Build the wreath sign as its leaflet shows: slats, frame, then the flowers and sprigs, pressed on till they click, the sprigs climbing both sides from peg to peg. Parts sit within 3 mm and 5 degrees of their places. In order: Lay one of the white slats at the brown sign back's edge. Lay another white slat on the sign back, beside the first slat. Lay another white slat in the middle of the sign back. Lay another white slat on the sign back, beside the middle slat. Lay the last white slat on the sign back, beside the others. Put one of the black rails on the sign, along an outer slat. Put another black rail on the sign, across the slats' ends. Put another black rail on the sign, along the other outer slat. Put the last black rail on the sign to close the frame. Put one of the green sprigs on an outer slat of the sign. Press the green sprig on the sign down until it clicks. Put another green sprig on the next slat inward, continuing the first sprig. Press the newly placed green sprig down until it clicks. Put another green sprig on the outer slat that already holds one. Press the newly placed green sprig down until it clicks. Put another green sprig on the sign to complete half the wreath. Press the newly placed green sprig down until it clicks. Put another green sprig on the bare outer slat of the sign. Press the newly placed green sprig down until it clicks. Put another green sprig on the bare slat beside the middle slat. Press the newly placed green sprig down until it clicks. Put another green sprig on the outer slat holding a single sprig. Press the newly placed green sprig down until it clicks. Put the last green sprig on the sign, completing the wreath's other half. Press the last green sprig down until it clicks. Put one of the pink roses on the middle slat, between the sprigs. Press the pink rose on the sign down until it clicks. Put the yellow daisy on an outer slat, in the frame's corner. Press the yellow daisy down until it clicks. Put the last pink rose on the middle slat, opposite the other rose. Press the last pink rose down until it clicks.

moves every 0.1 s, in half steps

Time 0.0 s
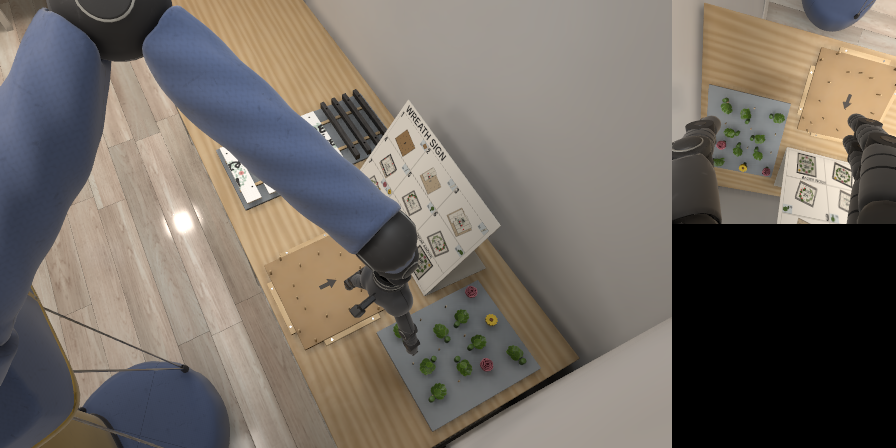C559 R522733339500600500440500580152t500408677i515590678m485590678e440576369

R497496501
R497492501
R496478501e507486498
R496460499e507470498
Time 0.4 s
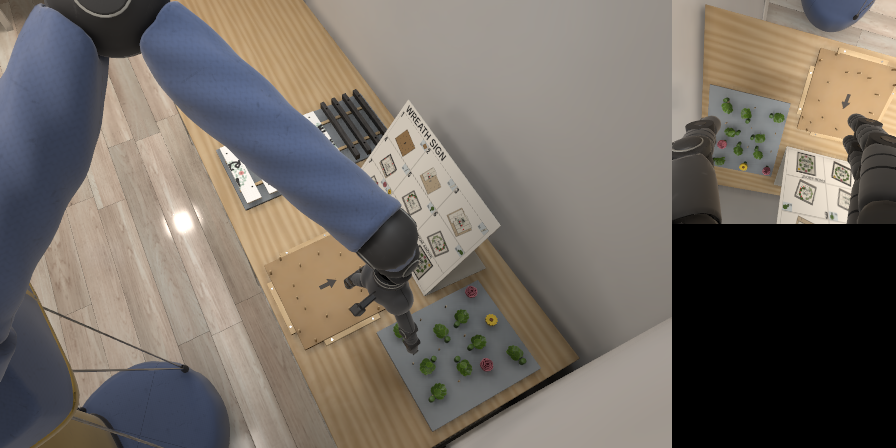C559 R522730339500600500440500580152t500408677i515590678m485590678e439574369

R498446499e505458498
R496448501e505462498
R497454501e507464498
R497460501e511466500
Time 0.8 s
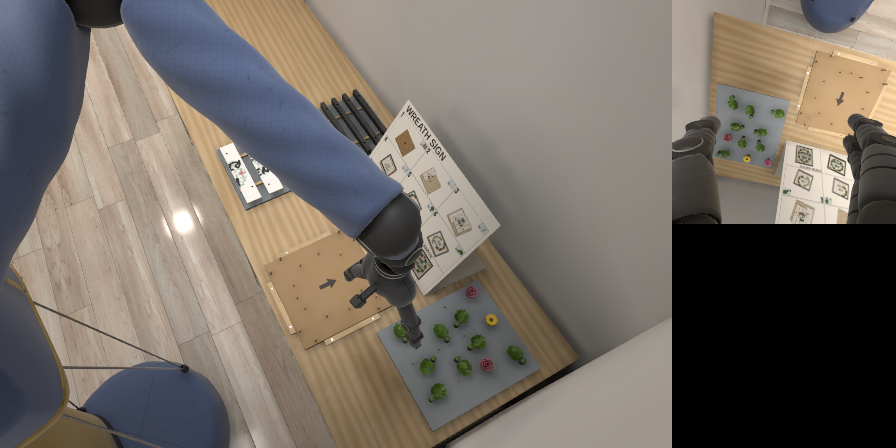C559 R522720339500600500440500580152t500408677i515590678m485590678e439565369

R497466501e513468500
R496476501e515478501
hold
hold
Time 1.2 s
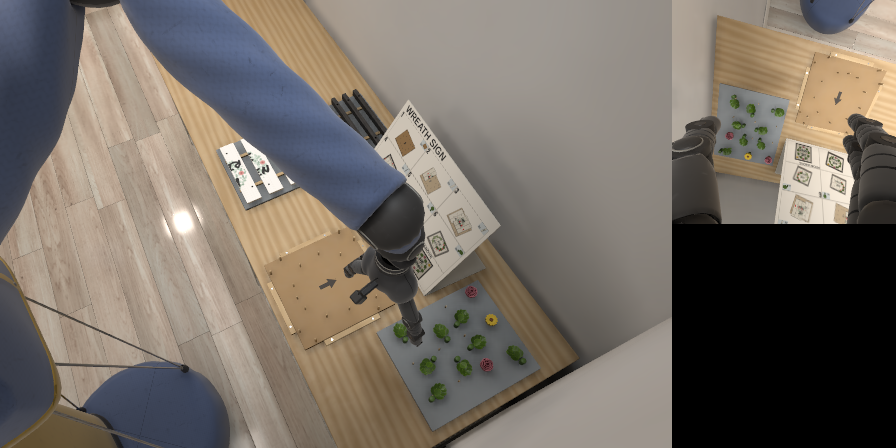C559 R521716339500600500440500580152t500408677i515590678m485590678e440559369

hold
hold
hold
B501500503
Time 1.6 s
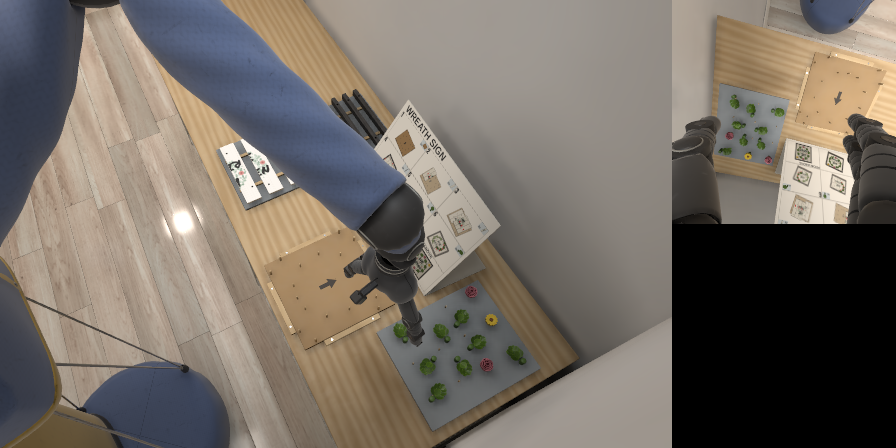C559 R521716339500600500440500580152t500408677i515590678m485590678e440560369

B502500509
B504499519
B506499529
B508499538
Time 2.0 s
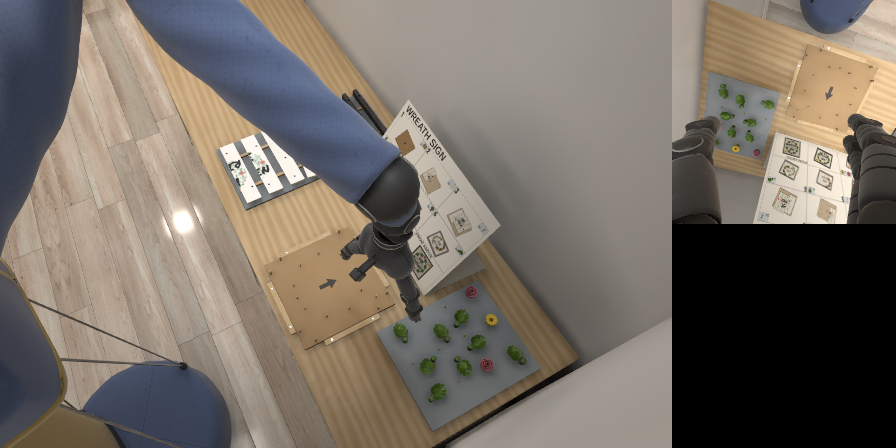C559 R521716352500600500435500576152t500408677i515590678m485590678e438560376

R497498501 B509499547
B511498556
B513498563
B514498569
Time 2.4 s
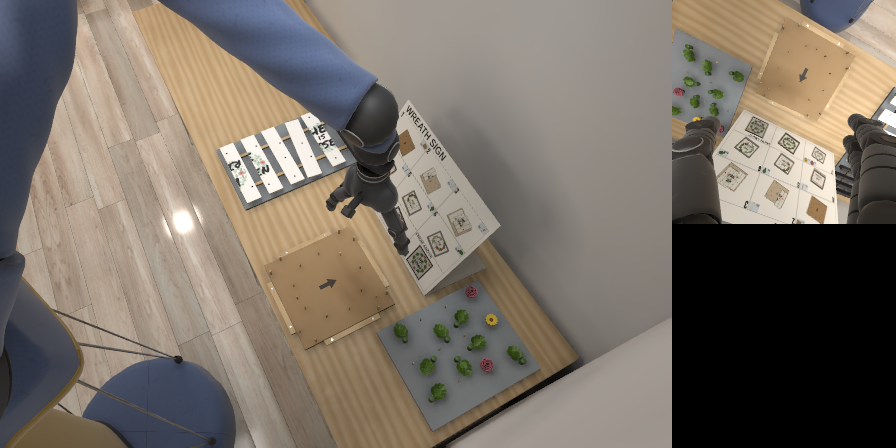C559 R514716387500600500423500564152t500408677i515590678m485590678e429560395

B515499574
B516498578
B517498582
B517498584
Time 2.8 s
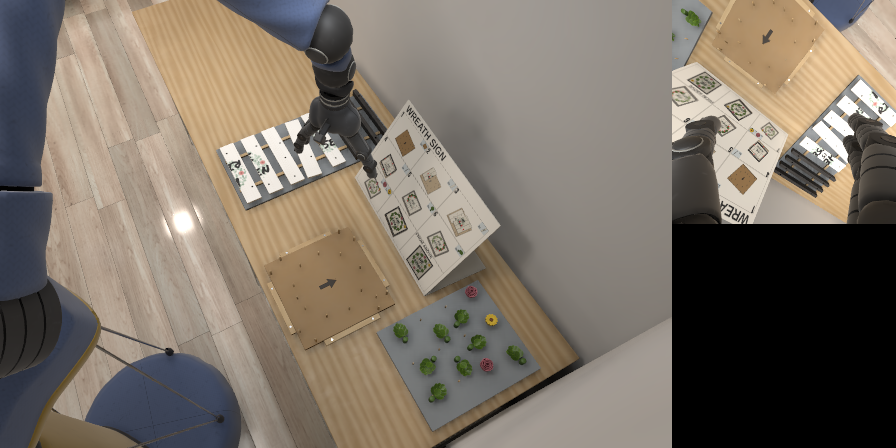C559 R496716433500600500411500545152t500408677i515590678m485590678e412560420

B517498584
B517498583
B517499582
B517499579
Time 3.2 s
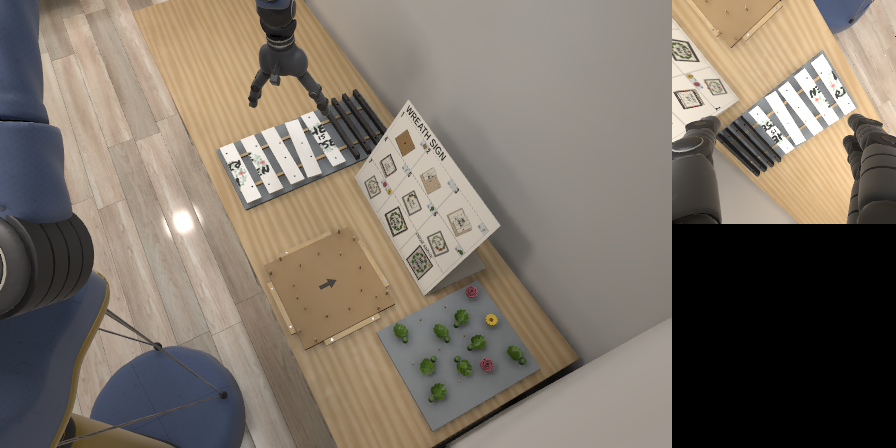C559 R466716474500600500402500522152t500408677i515590678m485590678e387560442

B516498575
B514498569
B512499562
B511499555
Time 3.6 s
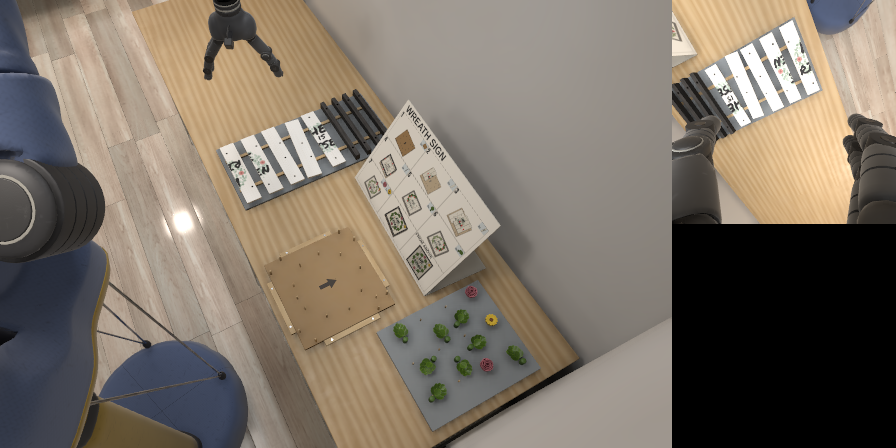C559 R435716502500600500400500503152t500408677i515590678m485590678e363560455

B510498547
B508499538
B506499529
B504499519
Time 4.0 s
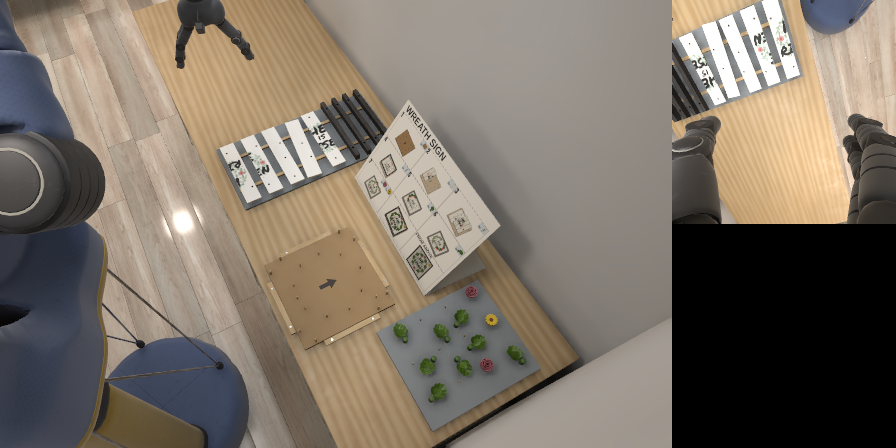C559 R417716514500600500400500492152t500408677i515590678m485590678e349560460

B502500509
hold
hold
hold
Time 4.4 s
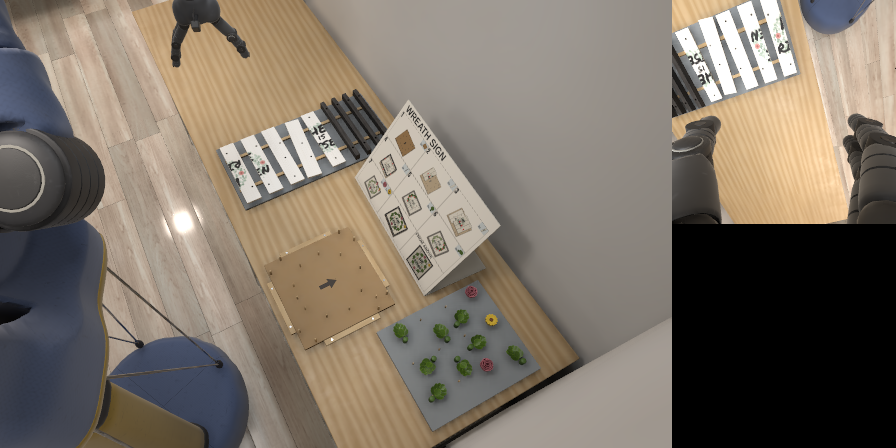C559 R415716514500600500400500492152t500408677i515590678m485590678e347559461

hold
R512516489500496500500t500502500i500498500m500498500
R530536477500492500500t500511500i500489500m500489500
R549560464500488500500t500512500i500488500m500488500
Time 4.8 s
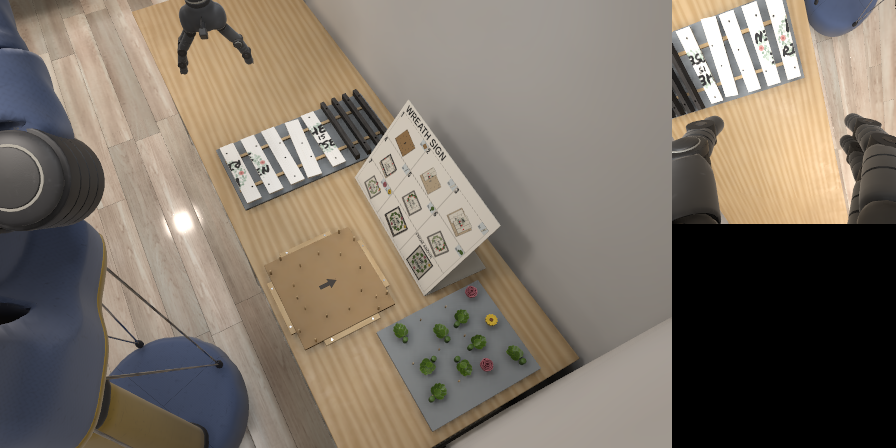C559 R420722512500600500401500488145t500415677i515583679m485583679e349562464

R560574458500484500500t500510499i500489499m500489499
R567582449500482500500t500508499i500490499m500490499
R569586448501482498500t500507500i500489500m500489500e555572554
R569586448503480499500t500506500i500488500m500488500e562574552
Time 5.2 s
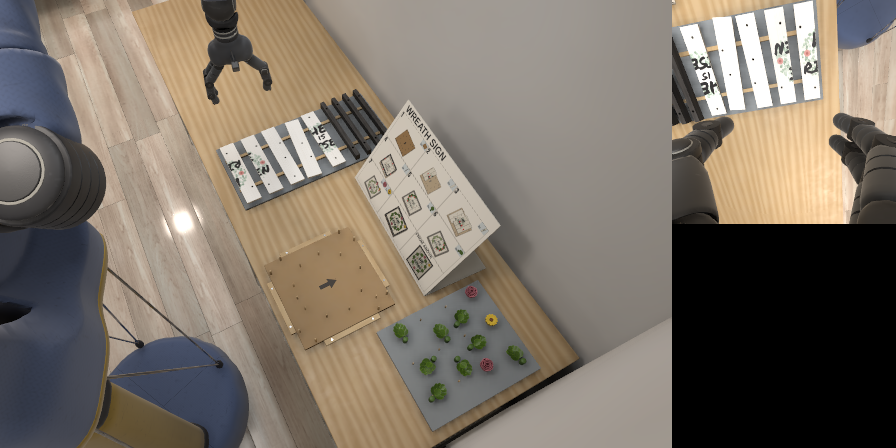C559 R434740502500600500403500475121t500426677i515569678m485569678e358575474

R569584450503480499500t500506500i500488500m500488500e563580550
R569584450501482498500t500507500i500488500m500488500e566582547
R565582453501484498500t500508500i500488500m500488500
R558572457501484498500t500509500i500488500m500488500e551588535
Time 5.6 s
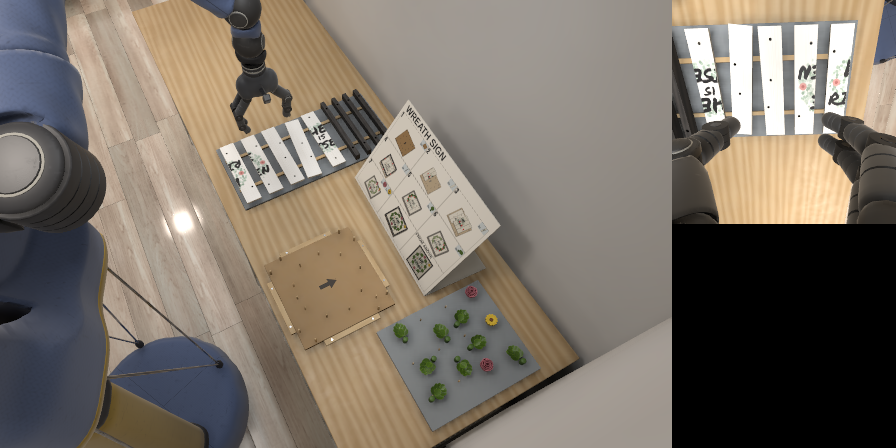C559 R449758492500600500408500462098t500434677i515555678m485555678e372591483

R549560462501486498500t500509500i500488500m500488500e522600529
R539544469500490500500t500509500i500488500m500488500e511590523
R525532477500492500500t500509500i500488500m500488500e509574516
R514516486t500509500i500489500m500489500e507546509
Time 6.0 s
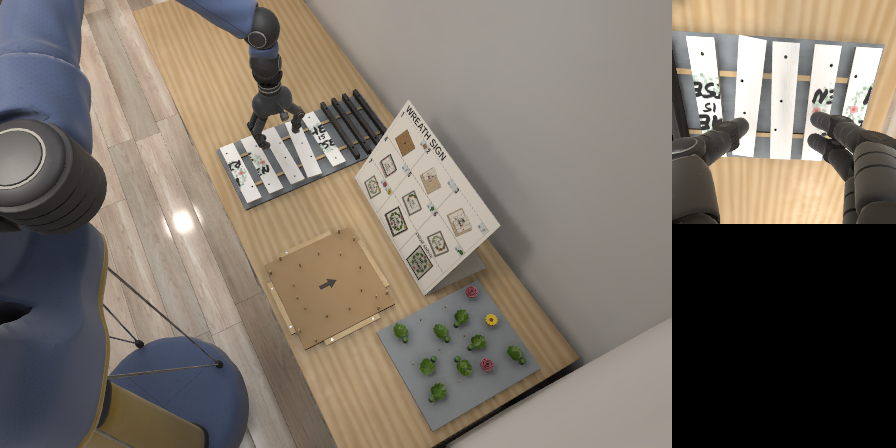C559 R457768487500600499411499455072t500446677i515540678m485540678e375607488

R505506493t500511500i500495500m500495500
Rt500512500i500496500m500496500
Rt500512500
Rt500502500i500497500m500497500
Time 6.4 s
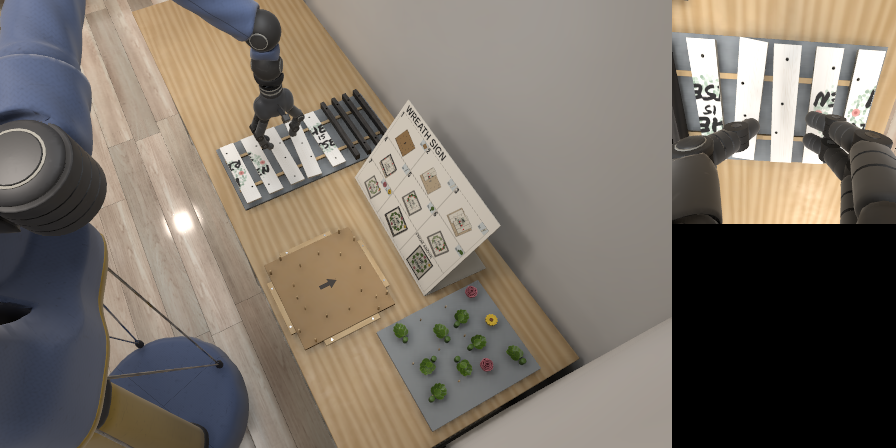C559 R457768487500600500411500455054t500459677i515535678m485535678e375610488

Rt500511498i500489498m500489498
R496494499t500503500i500498500m500498500
Rt500514497i500493498m500493498
R496494499t500499501i500506501m500506501
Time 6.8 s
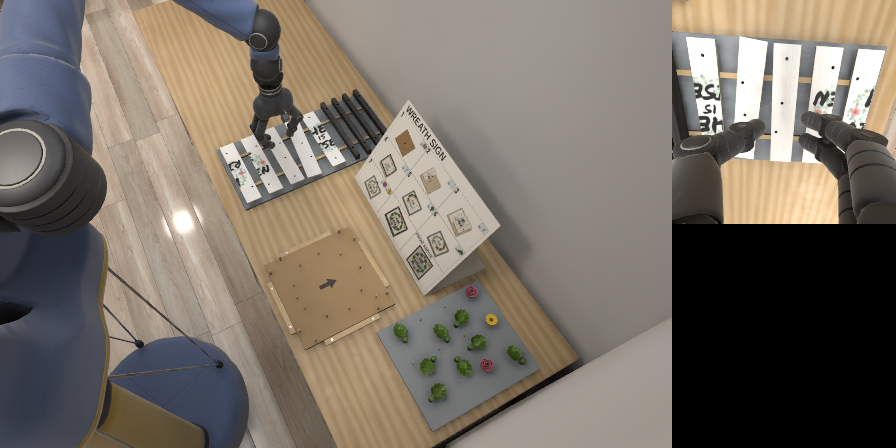C559 R457768487500600500411500455039t500468675i515529677m485529677e374609488

Rt500498501i500505501m500505501
hold
hold
R517496506
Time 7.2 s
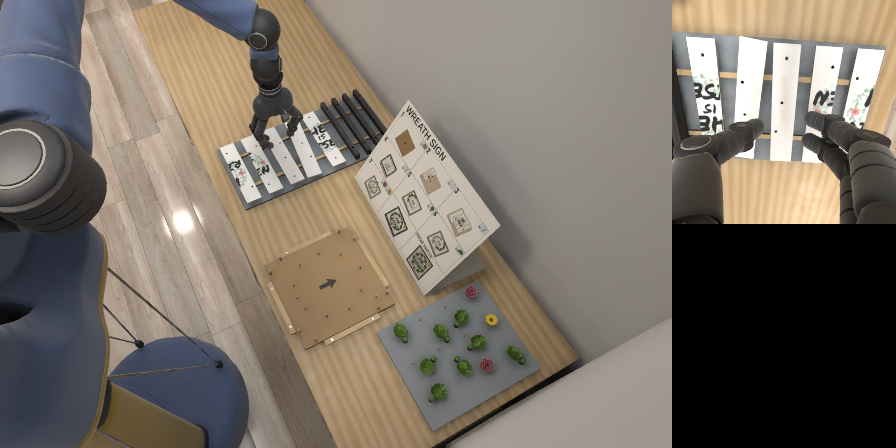C559 R457768487500600500411500455048t500464677i515535678m485535678e374609488

R536496517
R560496528
R573496534
R573494534
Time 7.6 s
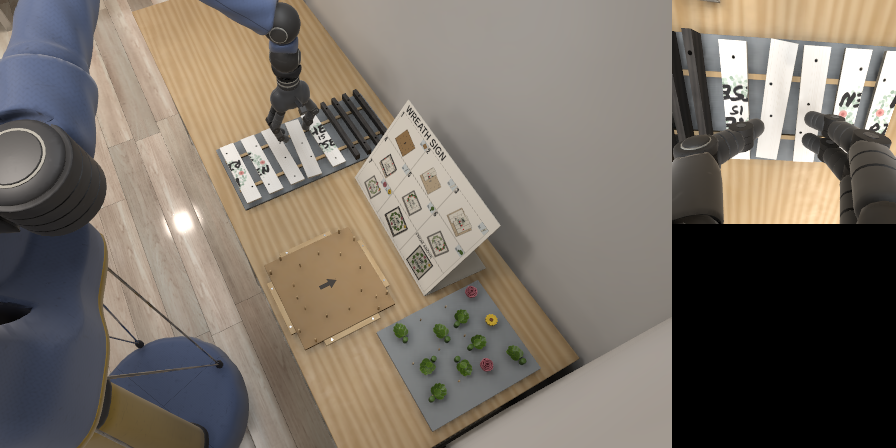C559 R470767494500600499411499455048t500464677i515535678m485535678e384611490

R563494531
R551494524
R536494517503500499500
R519494507
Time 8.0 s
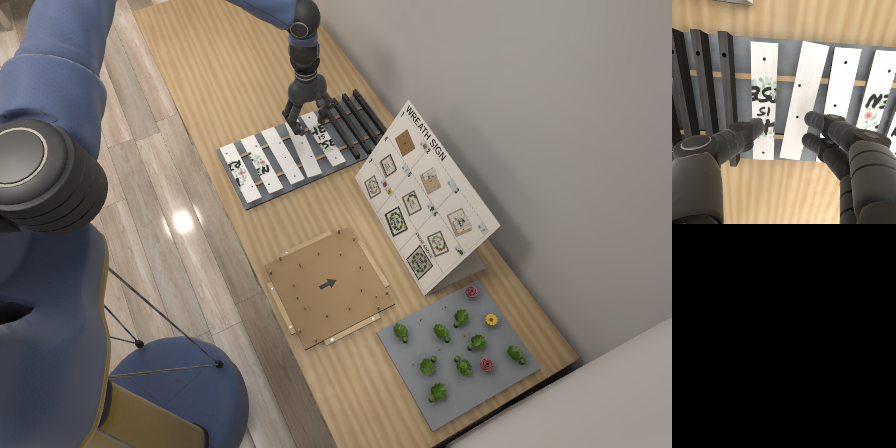C559 R480767499500600500411500455048t500464677i515535678m485535678e393613490

hold
hold
hold
R485508499500504500500
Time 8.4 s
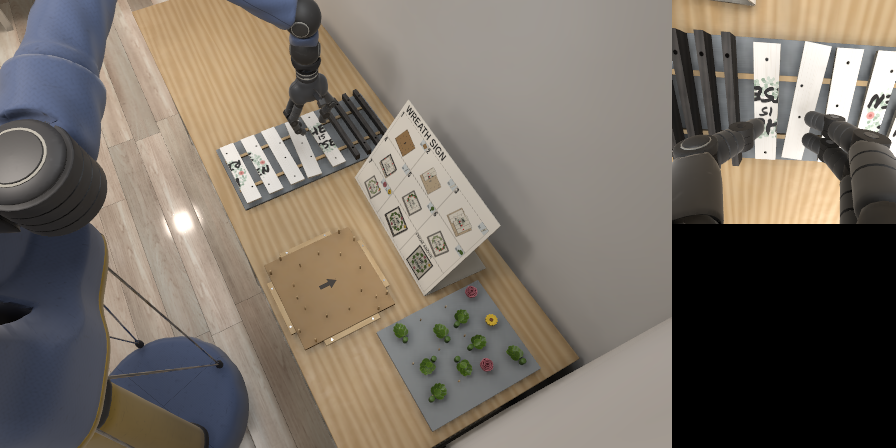C559 R480767499500600500411500455049t500464677i515535678m485535678e394613490

R472518501500508500500e497510501
R461526501500512500500
R460526500501512498500
R462524499501510498500
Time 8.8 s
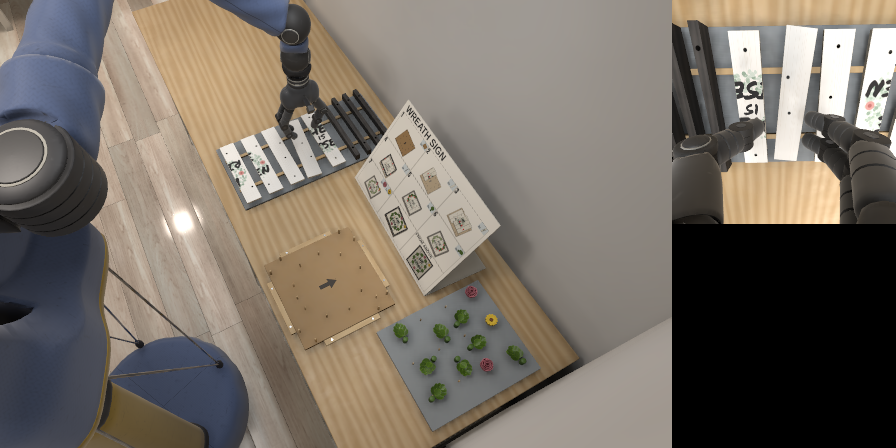C559 R473773500500600500407500463049t500464677i515535678m485535678e391614490

R470518500500508500500
R484508498
hold
hold
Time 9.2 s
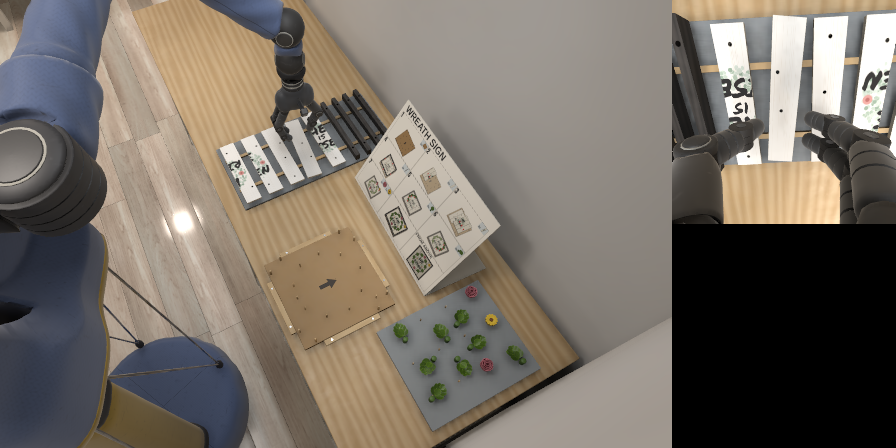C559 R470775500500600500406500465049t500464677i515535678m485535678e388615491

hold
R499516496
R499536496
R500548494499500502500e511560506
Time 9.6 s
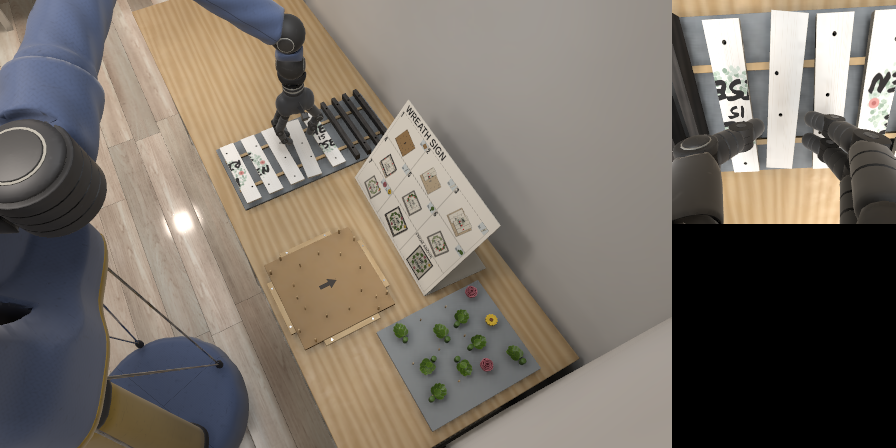C559 R470780499500600499406499465049t500464677i515535678m485535678e389619491

R501546496e501574504
R499538496
R497526497e491558501
R498510499e493542502
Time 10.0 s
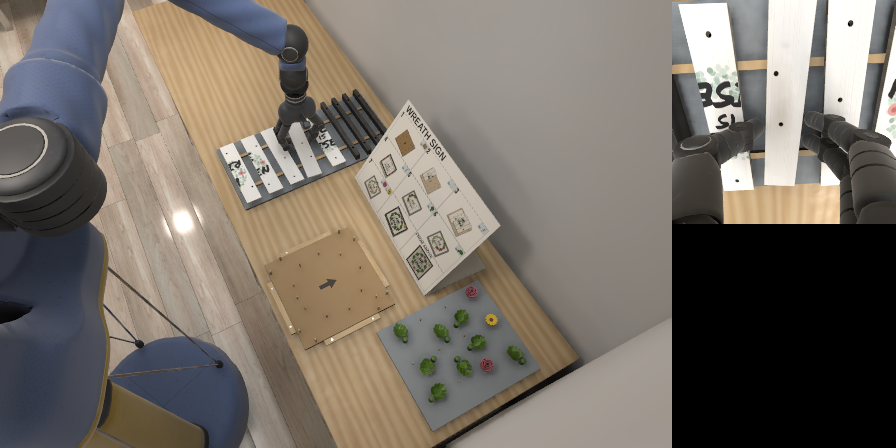C559 R471788499499600499406499465048t500465676i515535678m485535678e388630491

hold
hold
hold
Rt500504500i500496500m500495500
Rt500505500i500495500
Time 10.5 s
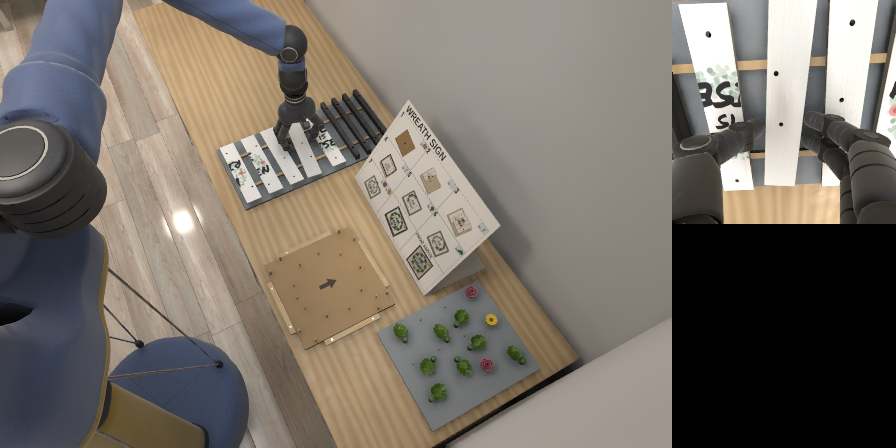C559 R470788499500600500406499465047t500464677i515533678m485535678e386632491

Ri500495500
R497502497t500505500i500495500m500494500
Rt500503499i500498499m500498499
Rt500509497i500494498m500494498
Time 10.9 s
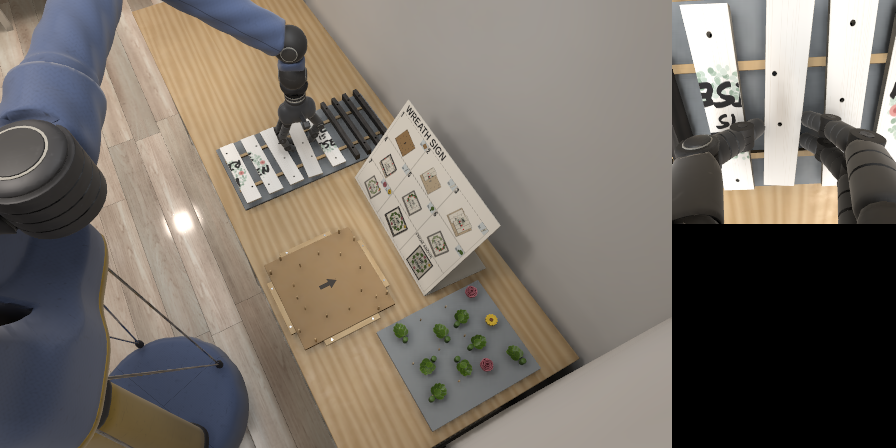C559 R471788499500600500406500465043t500465677i515530678m485530678e386632491

Rt500516496i500490497m500490497
Rt500518495i500489497m500490497
hold
Rm500490498
hold
R495494496t500516496i500489497
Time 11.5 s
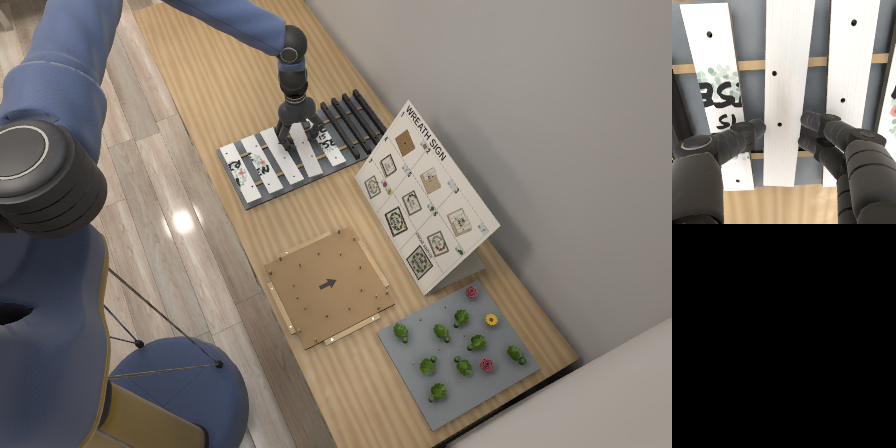C559 R471788499500600500406500465040t500466676i515529678m485529678e386632491

R495484496
R499460497
R501442490500504500500
R507446451500524500500
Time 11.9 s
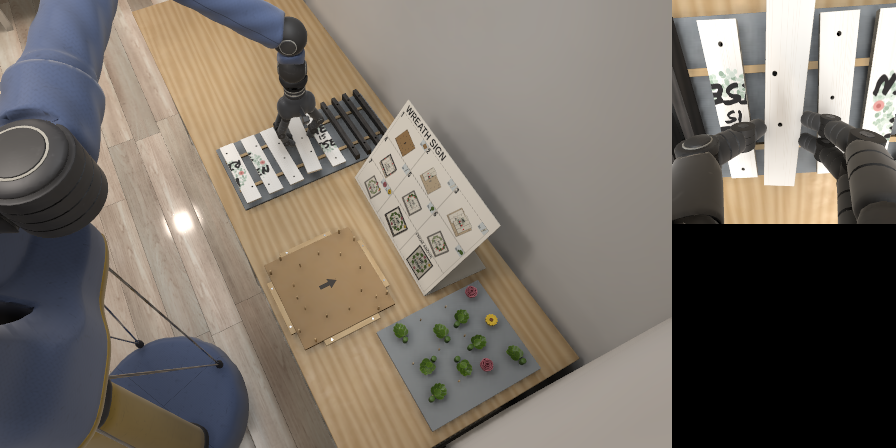C559 R471780498500600500405500468040t500467676i515529678m485529678e385627491

R512466407500544500500
R518482377500556500500
R522492368500560500500e559486502
R522496366498562499500
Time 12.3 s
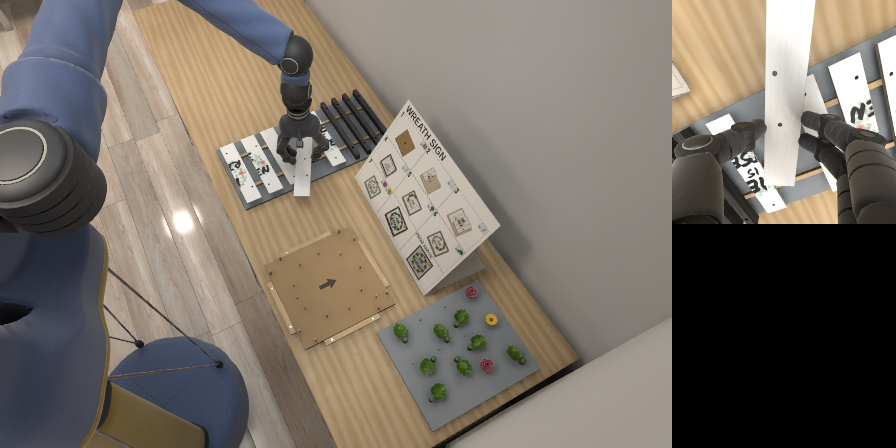C559 R475777472500600501400500508040t500467676i515529678m485529678e392621491

R520496365498562499500
R518498364498562499500
R518496364498562499500
R521496363498564499500e601510491
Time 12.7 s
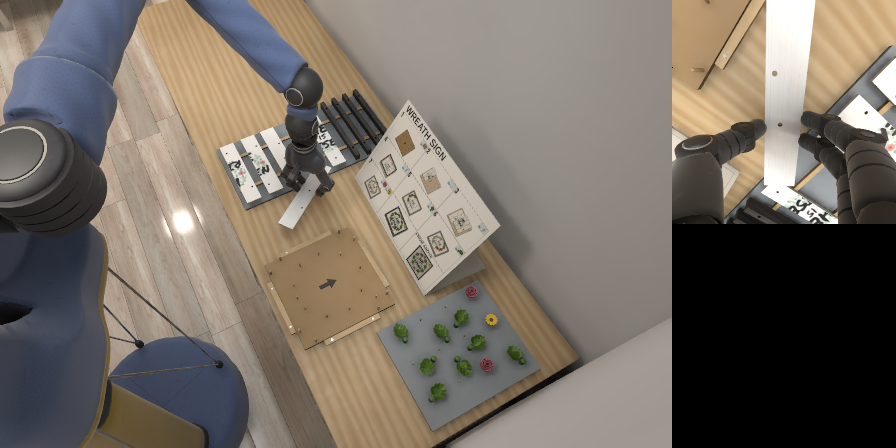C559 R479777444500600500414500552040t500467676i515529678m485529678e407621491

R520498365500562500500
R522498368500562500500
R520498371497558501500
R517502385497548501500
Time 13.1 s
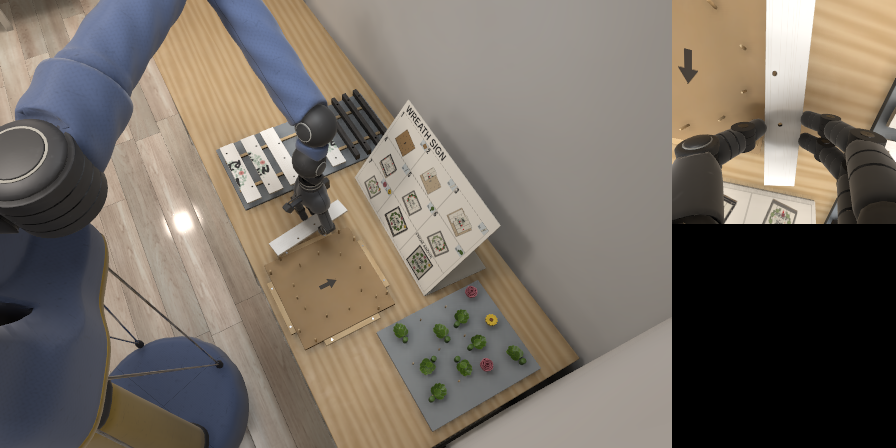C559 R484777417500600500444500583040t500467676i515529678m485529678e430624487

R514510401498534499500
R510516425498518499500
R505516449
R502510471
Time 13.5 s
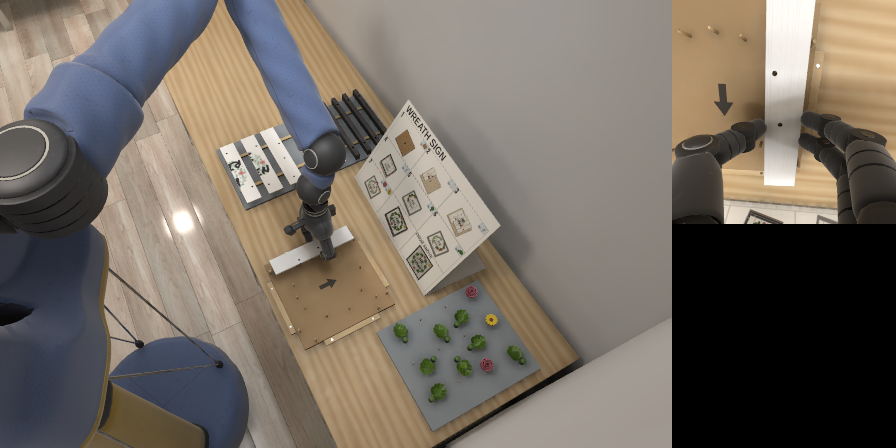C559 R486781403500600499455501589040t500467676i515529678m485529678e445631483

R500502489500500500500
hold
hold
R498500499
R497504501502500501500
